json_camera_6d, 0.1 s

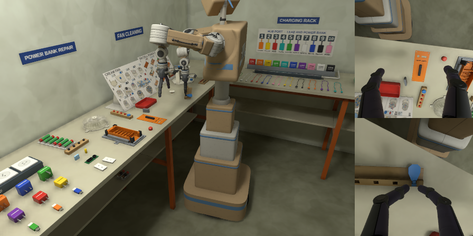R 65 -203 1898, 5 89 45, -10 46 -88, 17, tips 0 -17 146, 0 16 147. L -80 -171 1524, 4 89 46, -33 45 -83, 126, tips 0 75 146, 0 -74 147. Base. Camera 1587, -4 -89 -46
{"right": {"position": [0.065, -0.203, 1.898], "rotation": [0.994, 0.004, -0.108, -0.099, 0.455, -0.885], "gripper": 0.017, "thumb": [0.000, -0.017, 0.146], "index": [0.000, 0.016, 0.147]}, "left": {"position": [-0.080, -0.171, 1.524], "rotation": [0.944, 0.122, -0.307, -0.328, 0.445, -0.833], "gripper": 0.126, "thumb": [0.000, 0.075, 0.146], "index": [0.000, -0.074, 0.147]}, "base": [0.000, 0.000, 0.000]}

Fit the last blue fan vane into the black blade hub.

{"right": {"position": [0.065, -0.192, 1.903], "rotation": [0.994, 0.008, -0.107, -0.099, 0.454, -0.886], "gripper": 0.017, "thumb": [0.000, -0.017, 0.146], "index": [0.000, 0.016, 0.147]}, "left": {"position": [-0.080, -0.171, 1.524], "rotation": [0.944, 0.122, -0.307, -0.329, 0.445, -0.833], "gripper": 0.126, "thumb": [0.000, 0.075, 0.146], "index": [0.000, -0.074, 0.147]}, "base": [0.000, 0.000, 0.000]}
